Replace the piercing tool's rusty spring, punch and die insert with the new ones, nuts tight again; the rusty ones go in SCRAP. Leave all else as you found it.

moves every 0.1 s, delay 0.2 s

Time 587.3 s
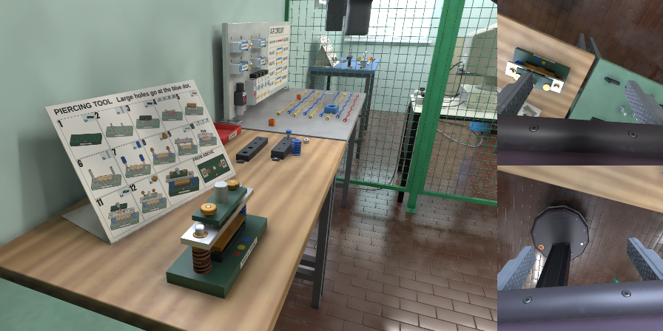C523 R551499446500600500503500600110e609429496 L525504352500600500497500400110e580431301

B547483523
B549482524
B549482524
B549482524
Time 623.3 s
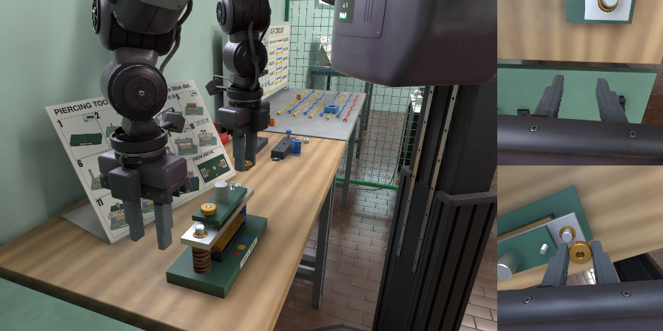C523 R501574420501600500573500568026e478459473 L469573358499600500588500453038e510462311

R514541526500537501500e506558537 L530481534500517500500
R511544520501527501500e510554528 L529483533500516500500
R507540512500516500500e511541518 L524490528500514499500
R504532505500508500500e506526507 L519496521501511499500
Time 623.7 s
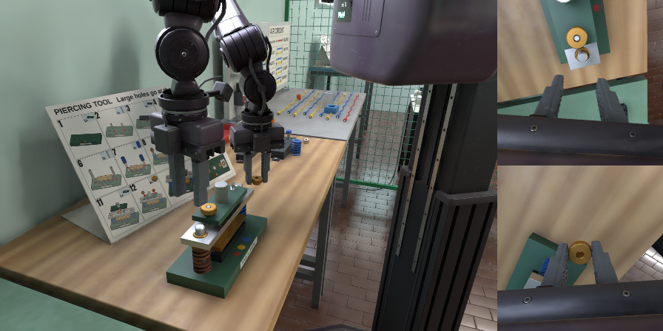C523 R506590431500600500598500522026e478479487 L480565372499600499575500434038e509457315

R502518501e502513501 L511500512501506500500
hold
hold
hold
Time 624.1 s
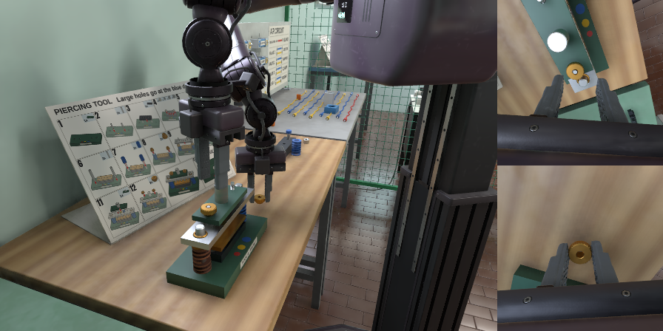C523 R507602434501600500599499511026e482492491 L486564380500600500566500425038e507455320

hold
hold
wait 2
R501499498 L501499498
hold
